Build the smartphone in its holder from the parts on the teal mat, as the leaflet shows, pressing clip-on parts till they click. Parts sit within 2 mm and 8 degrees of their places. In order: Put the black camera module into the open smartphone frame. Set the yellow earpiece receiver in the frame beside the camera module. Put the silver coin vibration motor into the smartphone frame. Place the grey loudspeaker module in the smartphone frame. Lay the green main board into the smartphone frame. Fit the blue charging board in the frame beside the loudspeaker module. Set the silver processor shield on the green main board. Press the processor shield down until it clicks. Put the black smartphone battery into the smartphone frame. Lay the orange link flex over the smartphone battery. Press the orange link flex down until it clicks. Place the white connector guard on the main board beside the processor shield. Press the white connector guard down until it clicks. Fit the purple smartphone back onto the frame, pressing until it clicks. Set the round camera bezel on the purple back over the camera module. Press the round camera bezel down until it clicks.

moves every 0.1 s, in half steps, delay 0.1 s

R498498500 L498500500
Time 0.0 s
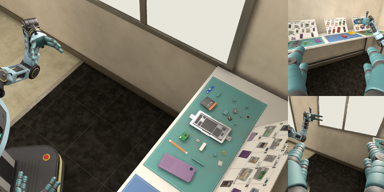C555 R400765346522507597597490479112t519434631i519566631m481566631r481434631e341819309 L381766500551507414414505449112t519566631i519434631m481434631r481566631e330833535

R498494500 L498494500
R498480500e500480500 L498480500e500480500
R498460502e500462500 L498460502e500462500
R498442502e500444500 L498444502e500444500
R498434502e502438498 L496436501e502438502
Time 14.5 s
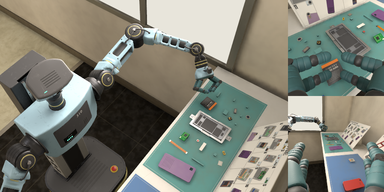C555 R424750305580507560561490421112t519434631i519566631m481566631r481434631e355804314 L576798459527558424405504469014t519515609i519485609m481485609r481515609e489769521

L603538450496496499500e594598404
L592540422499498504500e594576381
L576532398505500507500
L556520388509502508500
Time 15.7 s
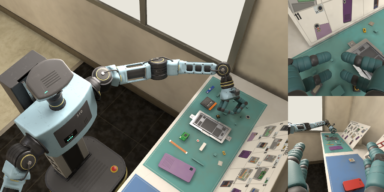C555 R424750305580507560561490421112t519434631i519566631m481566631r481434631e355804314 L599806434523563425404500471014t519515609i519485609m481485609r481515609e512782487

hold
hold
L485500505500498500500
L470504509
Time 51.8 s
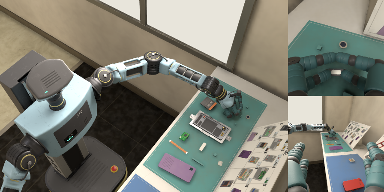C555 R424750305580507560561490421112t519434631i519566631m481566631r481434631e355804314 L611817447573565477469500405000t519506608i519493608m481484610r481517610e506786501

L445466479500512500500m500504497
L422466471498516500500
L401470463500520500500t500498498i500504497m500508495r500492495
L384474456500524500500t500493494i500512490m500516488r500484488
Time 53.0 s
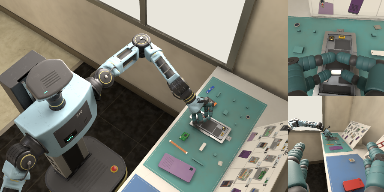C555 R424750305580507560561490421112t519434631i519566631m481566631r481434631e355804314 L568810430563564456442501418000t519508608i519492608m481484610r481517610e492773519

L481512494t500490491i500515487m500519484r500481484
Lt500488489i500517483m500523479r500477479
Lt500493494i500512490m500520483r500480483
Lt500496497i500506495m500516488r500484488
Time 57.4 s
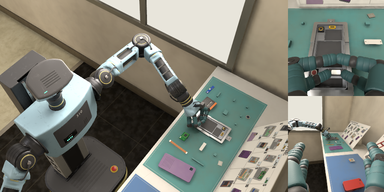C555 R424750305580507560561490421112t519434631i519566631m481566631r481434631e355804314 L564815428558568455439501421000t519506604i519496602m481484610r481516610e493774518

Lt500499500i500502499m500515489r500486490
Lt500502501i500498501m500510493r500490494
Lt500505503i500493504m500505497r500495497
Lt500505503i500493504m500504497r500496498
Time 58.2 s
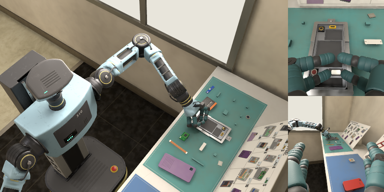C555 R424750305580507560561490421112t519434631i519566631m481566631r481434631e355804314 L564815428558568456439501421000t519506604i519495602m481484610r481516610e493774518

Lt500493495i500510492m500522480r500479481
Lt500496498i500505497m500519485r500482486
Lt500499500i500501500m500515489r500486490
Lt500503502i500497503m500510494r500491494
Lt500505503i500493504m500505497r500496497
Lt500505503i500493504m500504497r500496498
Lt500502502i500496503
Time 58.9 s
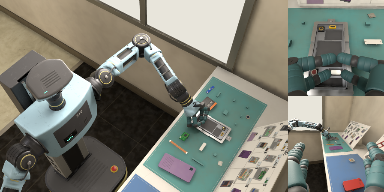C555 R424750305580507560561490421112t519434631i519566631m481566631r481434631e355804314 L564815428558568456439501421004t519510607i519491606m481484610r481516609e493774518

Lt500494497i500507496m500513491r500487492
Lt500488491i500516487m500520483r500480484
Lt500487489i500518484m500523479r500477480
Lt500491493i500513489
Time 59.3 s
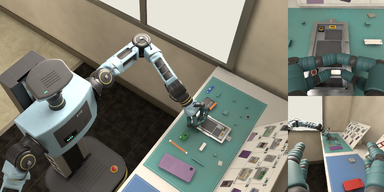C555 R424750305580507560561490421112t519434631i519566631m481566631r481434631e355804314 L564815428558568456439501421000t519506605i519495603m481484610r481516609e493774518

Lt500495496i500508494m500520483r500481484
Lt500498499i500504498m500516488r500485489
Lt500501501i500499501m500512492r500489493
Lt500504502i500495503m500507496r500494496
Lt500505503i500493504m500504498r500496498
Lt500506503i500493504r500497499
Lt500508502i500491503m500500498r500500499
Lt500511501i500488502m500497499r500503499
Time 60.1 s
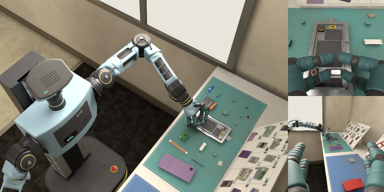C555 R424750305580507560561490421112t519434631i519566631m481566631r481434631e355804314 L564815428558568456439501421007t519512608i519489607m481484610r481516609e493774518

Lt500511500i500489501m500495499r500505499
Lt500507500r500505500
Lt500502500r500505501
L498500500i500499500m500499500r500504501
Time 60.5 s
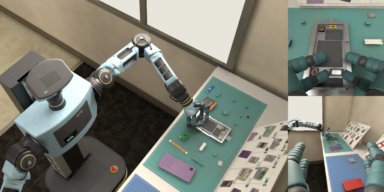C555 R424750305580507560561490421112t519434631i519566631m481566631r481434631e355804314 L564815429558568456439501421029t519523609i519478609m481480609r481519608e493774519

hold
Li500501500
Lt500499500r500503502
Lr500504502
Lt500499500i500501500
Lt500505502i500496502m500495502r500510504
L500492502r500511505
L498484500r500512505
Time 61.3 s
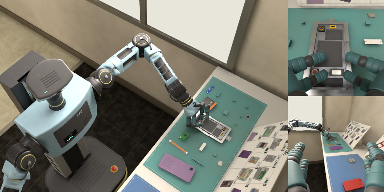C555 R424750305580507560561490421112t519434631i519566631m481566631r481434631e355804314 L564814429558568456439501421033t519525610i519476610m481476610r481523609e493774518

L491476494498500498500
L482470486498502498500r500501500
L466470477498504498500m500499500r500499498
L452470464498506498500r500498498
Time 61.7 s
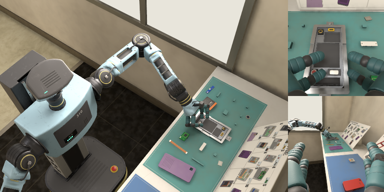C555 R424750305580507560561490421112t519434631i519566631m481566631r481434631e355804314 L562810427559567455438501421036t519527611i519474611m481474611r481528612e493774518

L438474452499506496500
L427478443499508496500
L427488443499508496500
L432496449499508496500
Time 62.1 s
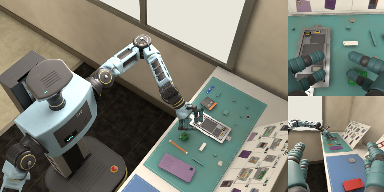C555 R424750305580507560561490421112t519434631i519566631m481566631r481434631e355804314 L552807418558566452436502424036t519527611i519474611m481474611r481526611e494776517

L447508459
L461516470500504498500
L477518483
L487516492
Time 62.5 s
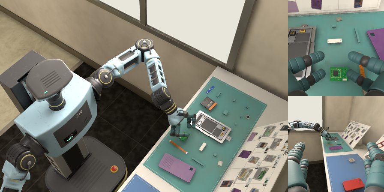C555 R424750305580507560561490421112t519434631i519566631m481566631r481434631e355804314 L545809412558565451434503425036t519527611i519474611m481474611r481526611e497778514

hold
hold
hold
hold
L500512502500502500500
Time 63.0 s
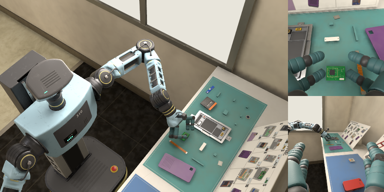C555 R424750305580507560561490421112t519434631i519566631m481566631r481434631e355804314 L544810412558565451433503425036t519527611i519474611m481474611r481526611e497779514

L502522502
L501530504
L500530502
L500524502
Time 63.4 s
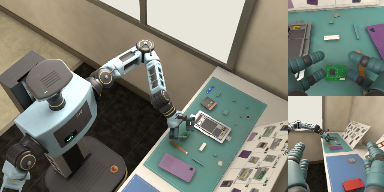C555 R424750305580507560561490421112t519434631i519566631m481566631r481434631e355804314 L544813412558565450433503426036t519527611i519474611m481474611r481526611e497779514

L498518502
L500512502
hold
hold
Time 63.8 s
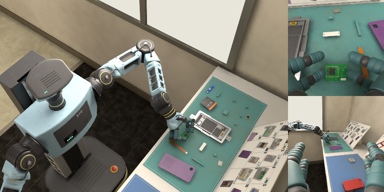C555 R424750305580507560561490421112t519434631i519566631m481566631r481434631e355804314 L544816412557565450433503426036t519527611i519474611m481474611r481526611e497780514

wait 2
Lt500497498i500503498m500503498r500497498
hold
Lt500497499i500503499r500496499
Lt500495500i500505500m500504500r500496500
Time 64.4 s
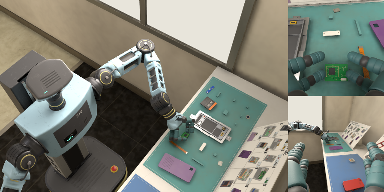C555 R424750305580507560561490421112t519434631i519566631m481566631r481434631e355804314 L544817412558565450433503426032t519524609i519476609m481476609r481524609e497780514

Lt500495500i500505500m500505500r500495500
Lt500499499i500501499m500502499r500498499
Lt500498497i500505496m500507495r500493495
Lt500495495i500510493m500513491r500487491
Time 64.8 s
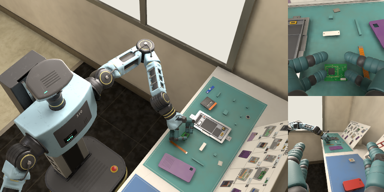C555 R424750305580507560561490421112t519434631i519566631m481566631r481434631e355804314 L544817412558565450433503426024t519520609i519480609m481476610r481523610e497780514

Lt500491494i500514490m500518488r500482488
Li500510493
Lt500495496i500505497
Lt500504503i500491508m500506500r500495500
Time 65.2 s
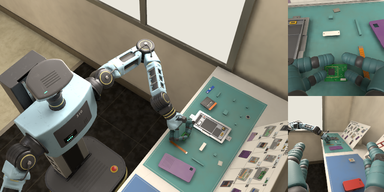C555 R424750305580507560561490421112t519434631i519566631m481566631r481434631e355804314 L544817412558565450433503426007t519514606i519491601m481476610r481523610e497780514

L500496502500500502500i500490508m500507499r500494499
L502490500m500508499r500493499
L514482501501500504500r500492498
L532472504505498507500m500509497r500491497
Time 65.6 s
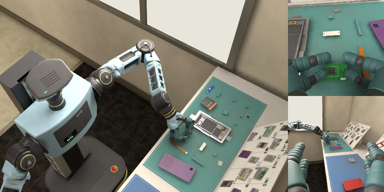C555 R424750305580507560561490421112t519434631i519566631m481566631r481434631e355804314 L545816412557565450433502426019t519518609i519483609m481477611r481523611e497780514

L560466507508496512500m500510496r500490496
L586468508511494516500m500511495r500489495e533516457
L610474509514494521500m500511494r500488494
L628482510518492526500m500512493r500488493
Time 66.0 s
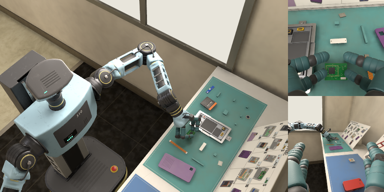C555 R424750305580507560561490421112t519434631i519566631m481566631r481434631e355804314 L555811413553571455434501425021t519519609i519482609m481477612r481523612e501782508

L630492512519492526500m500513493r500487493
L620502511518492524500m500514492r500486492
L598510508515494519500m500514491r500485491
L576518508512494514500m500515490r500485490
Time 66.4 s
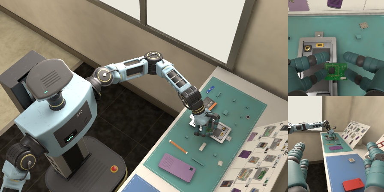C555 R424750305580507560560490421112t519434631i519566631m481566631r481434631e355804314 L575811415543583464437499422021t519519609i519482609m481477612r481523612e509785493

L553520508508496510500r500484490
L531518506m500516489r500483489
L516512503m500517488r500483488
L506506503m500518487r500482487
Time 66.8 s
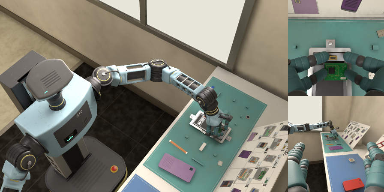C555 R424750305580507560561490421112t519434631i519566631m481566631r481434631e355804314 L583814416539587468438498421021t519519609i519482609m481477612r481523612e511786487

Lm500518486r500481486
Lm500519486
L500500502m500519485r500480485
Lm500520484r500480484
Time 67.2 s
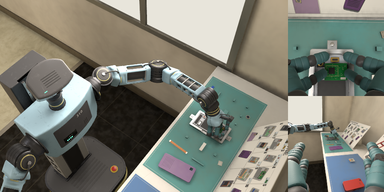C555 R424750305580507560561490421112t519434631i519566631m481566631r481434631e355804314 L584814416539586469439499421021t519519609i519482609m481477611r481523612e511786487

L500500500502500502500r500479484
L498504500506500509500m500521483r500479483
L498508500511500516500m500522482r500478482
L496510499513502519500
L496510499512502514500m500523481r500477481
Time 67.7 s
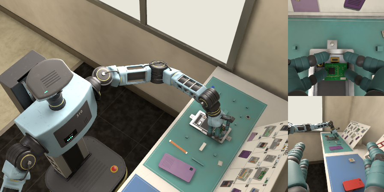C555 R424750305580507560561490421112t519434631i519566631m481566631r481434631e355804314 L584815416534590472439498421021t519519609i519482609m481477611r481523611e513785483

L496508499m500524480r500477480
L498506502r500476479
Lm500525479
hold
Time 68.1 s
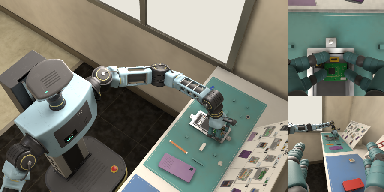C555 R424750305580507560561490421112t519434631i519566631m481566631r481434631e355804314 L583817415530592475438499421021t519519609i519482609m481477611r481523611e513785480

Lr500475479
Lm500526478r500475478
hold
Lm500527478r500474478
L500502502500500500500t500509503i500490503m500521484r500480485
Lm500521485r500481485
Lm500520486r500481486
Lm500519486r500482487
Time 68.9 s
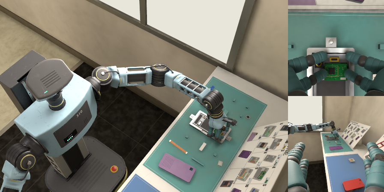C555 R424750305580507560561490421112t519434631i519566631m481566631r481434631e355804314 L584817416529592475438498421035t519526612i519475612m481477611r481523611e513785480

Lr500483487
Lm500518487r500483488
Lm500517488r500484489
hold
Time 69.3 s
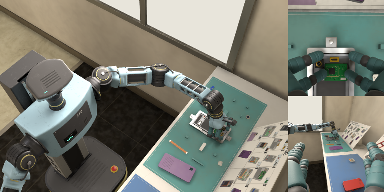C555 R424750305580507560561490421112t519434631i519566631m481566631r481434631e355804314 L584817416529592475438498421039t519527612i519472612m481477611r481523610e513785480

Lm500516489r500485490
Lm500515489r500486491
Lm500514490
Lr500487492
Lm500513491r500488493
Lm500512492r500489493
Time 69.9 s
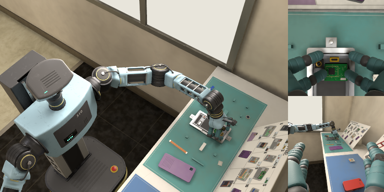C555 R424750305580507560561490421112t519434631i519566631m481566631r481434631e355804314 L584817416529592475438498421039t519527612i519472612m481477610r481523610e513785480

Lm500512493r500490494
Lm500511493
Lm500510494r500491495
Lm500509495r500492496
Lr500493497
Lm500508496
Lm500507496r500494498
Lm500506497r500495498
Lr500496499
Lm500505498r500497499
Lm500504498r500497500
Lm500503499r500498500
Lm500502499r500499501
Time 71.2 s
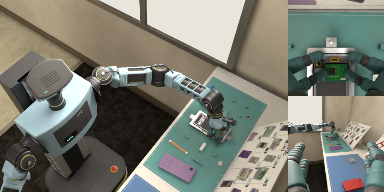C555 R424750305580507560561490421112t519434631i519566631m481566631r481434631e355804314 L584817416529592475438498421039t519527612i519472612m481477610r481523610e513785480

L498500500m500501500r500500501
Lr500501501
Lm500500501r500502502
Lm500499501r500503502
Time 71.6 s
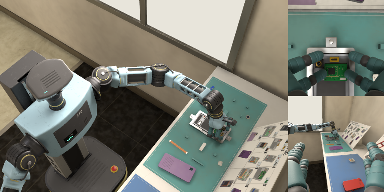C555 R424750305580507560561490421112t519434631i519566631m481566631r481434631e355804314 L583817415529592475438498421039t519527612i519472612m481476611r481523611e513785480

Lm500498501r500504502
Lm500497501r500505502
Lm500497501r500506503
Lm500497501r500507503
Lr500508503
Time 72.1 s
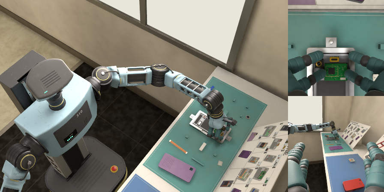C555 R424750305580507560561490421112t519434631i519566631m481566631r481434631e355804314 L584817416529592475438498421039t519527612i519472612m481474612r481523611e513785480

Lr500509503
Lm500498500r500509503
Lr500510503
Lm500498500r500510503
Lm500499500r500511503
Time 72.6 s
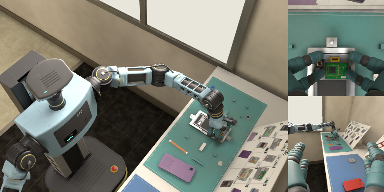C555 R424749305580507560561490421112t519434631i519566631m481566631r481434631e355804314 L584817416529592475438498421039t519527612i519472612m481472612r481525611e513785480

Lr500511504
Lm500499500r500512504
Lm500500501
Lm500500501r500512504
Lm500500501r500513504
L496500497t500505504i500495504m500495504r500519507
L496494497m500494504r500520508
L496486499m500493504r500521507
L496482509498500498500r500521506
